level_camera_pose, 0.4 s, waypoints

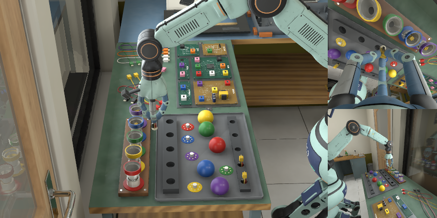R -59 905 1297, 1 100 0, 1 0 100, 10, tips 0 -12 146, 13 7 146, -11 6 146. Base. Camera 1061, -2 56 83, 100 3 0
R485726574501600500501500600010t500500500i500500500m500500500 B500500500

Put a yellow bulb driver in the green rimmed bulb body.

R469730574500600500501500600000t500506497i491495495m510495494
